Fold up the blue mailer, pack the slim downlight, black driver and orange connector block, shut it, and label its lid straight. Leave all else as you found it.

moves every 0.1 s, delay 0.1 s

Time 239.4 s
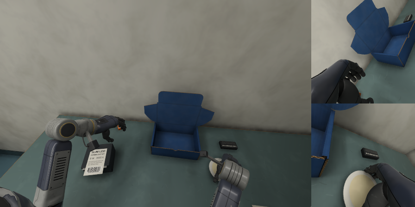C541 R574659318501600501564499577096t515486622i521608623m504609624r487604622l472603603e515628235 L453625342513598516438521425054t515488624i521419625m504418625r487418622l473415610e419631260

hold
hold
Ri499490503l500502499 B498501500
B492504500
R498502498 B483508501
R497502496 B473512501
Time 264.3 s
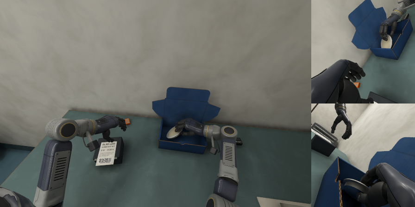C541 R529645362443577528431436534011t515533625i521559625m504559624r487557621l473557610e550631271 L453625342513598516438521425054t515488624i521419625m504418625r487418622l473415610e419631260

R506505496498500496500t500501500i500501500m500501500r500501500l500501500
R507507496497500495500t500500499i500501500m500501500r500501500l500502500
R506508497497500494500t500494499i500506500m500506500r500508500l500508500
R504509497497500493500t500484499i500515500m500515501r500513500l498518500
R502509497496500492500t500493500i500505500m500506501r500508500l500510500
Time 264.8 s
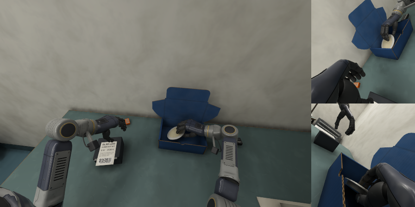C541 R532648360450583525426444536018t515529624i521563625m504562624r487560622l473561610e551631271 L453625342513598516438521425054t515488624i521419625m504418625r487418622l473415610e419631260

R502509498496500493500t500488499i500509500m500510500r500512500l500511500
R503508498497500494500t500494499i500504500m500505500r500507500l501506499
R504506497498500495500t500488499i500510500m500510500r500511500l500510499
R505503497498500495500
R505502496498500496500t500493500
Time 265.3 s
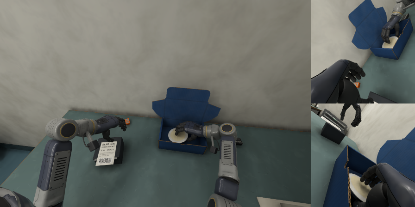C541 R534654359460590519419456539048t515513623i521577625m504577625r487577622l473579609e552631271 L453625342513598516438521425054t515488624i521419625m504418625r487418622l473415610e419631260

R505499496498500496500
R503491497497500495500t500495501
R502480498497503495500
R502469494498509496500t500503501
R502463490499515498500t500505501
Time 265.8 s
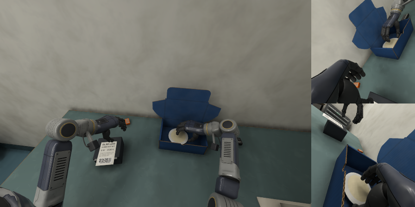C541 R536650358469594515417465543059t515507624i521581625m504581625r487581622l473583609e552630272 L453625342513598516438521425054t515488624i521419625m504418625r487418622l473415610e419631260

R503462488499517498500t500505500
R503468491499514499500
R501483495500507500500t500502500
R501496499500502500500
hold
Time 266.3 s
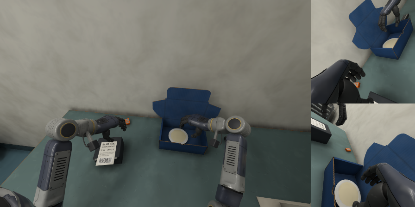C541 R537633354477595521428469562053t515512624i521581625m504581625r487581622l473583609e550632268 L453624342513598516438521425054t515488624i521419625m504418625r487418622l473415610e419631260

hold
R522502499497508499500t500496500i500504500m500504500r500504500l500502501 L500505515498490501500t500506500i500494500m500495500r500495500l500498500
R543505500494517498500 L500511531497480503500
R551507501493521498500 L501514536496477504500
R551507501494521497500l500503500 L501514537496477503500l500498500
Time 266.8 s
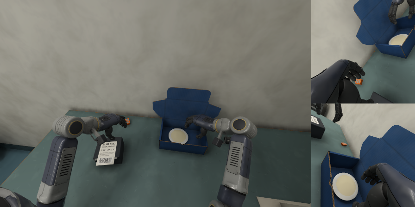C541 R547635355481596519437473572058t515510625i521584625m504583625r487584622l473585610e552632268 L453627349509598515449518416063t515492624i521414625m504415625r487414622l473414610e418630264

R550506501494521497500e503498506 L500513537496476503500l500498500
R550507500493521497500e503496508 L500513537496476504500l500498499
R550507501493521497500t498497500 L501513537496476504500
R551507501494521497500t497496500 L501513537497476504500
R551507501494521497500 L500513538497477504500l499497499
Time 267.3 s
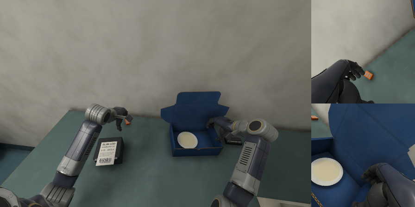C541 R575639355492599512470486595059t517511625i521585625m504584625r487585622l473588609e554631271 L453635369498600507490507401066t515494624i521413625m504413625r487413622l473413610e418625280

R551506501494521497500 L499513538496477503500e512479540
R551508501493521497500t500501500 L499513538496476503500e516477540
R548511500492519498500 L500512535497478504500e520477537
R532510499495512499500t501501500 L502507521499486503500
R512504499 L502501506500495501500
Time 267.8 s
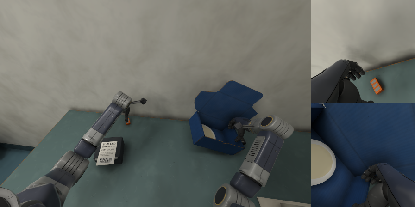C541 R602642357499600502508498600061t514508625i521585625m505585625r486586622l473588610e560627278 L452643390491600497532500405066t515494624i521413625m504413625r487413622l473413610e426613301

R500498498500501499500
hold
hold
hold
hold
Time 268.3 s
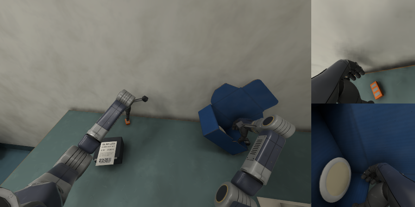C541 R605642356500600500512500599061t515508625i521585625m504585625r487585622l473588610e560626278 L452643391490599496536500407066t515494624i521413625m504413625r487413622l473413610e427612303

L501500500
hold
Rm499501501
Rr501501500
hold
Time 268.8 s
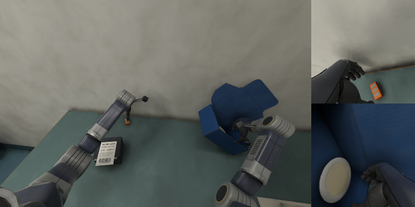C541 R605642356500600500512499599061t515508625i521585625m504585625r487585622l473588610e560626278 L452643391490599496536500407066t515494624i521413625m504413625r487413622l473413610e427612303

Rm500501500
hold
R498500500499500498500
R495500500499500495500
R492500500499500491500
